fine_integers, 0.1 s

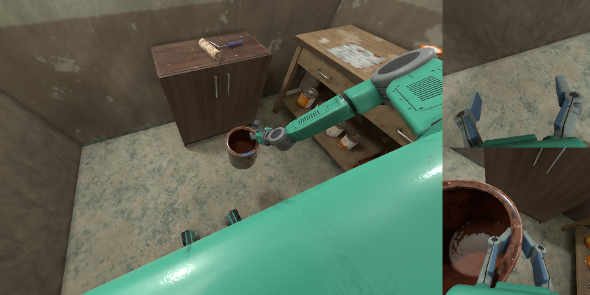R 497 -371 695, 74 4 -68, 21 -96 16, 8. L -18 528 546, 8 71 -70, 99 -11 0, 116. Base. Head -22 57. Camera 107 -28 1318, 50 -20 -84, -38 -93 0
49651,-37050,69485,27887,3978,12343,802,-1829,52826,54624,-18561,-16694,-7892,11598,0,0,0,-3855,9958

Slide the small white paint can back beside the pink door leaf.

49472,-36993,71828,28169,3849,12411,85,-1872,52822,56598,-18561,-16701,-7898,11600,-1,-2,1,-3825,9946
